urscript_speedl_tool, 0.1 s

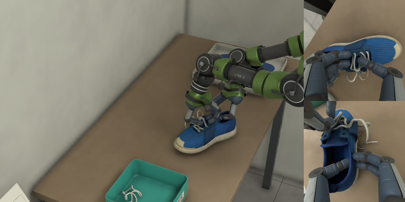R 224 1159 1479, -57 75 -33, -49 1 87, 1, tips 0 -11 128, 12 5 130, -12 8 131. L 179 1122 1403, 27 96 -1, -93 26 -28, 14, tips 0 15 128, 12 -16 130, -12 -16 130. Base. Camera 1213, -1 59 81, 100 1 0

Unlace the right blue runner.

speedl(in_tool([0.000, 0.000, 0.000, 0.00, 0.00, 0.00]), a=5) # right
rq_move(255) # right
set_thumb([0.000, 0.000, 0.000]) # right
set_index([0.000, 0.000, 0.000]) # right
set_middle([0.000, 0.000, 0.000]) # right
speedl(in_tool([0.000, 0.000, 0.000, 0.00, 0.00, 0.00]), a=5) # left
rq_move(236) # left
set_thumb([0.000, -0.040, -0.028]) # left
set_index([0.000, 0.015, -0.013]) # left
set_middle([0.000, 0.006, -0.013]) # left
set_base([0.000, 0.000, 0.00])
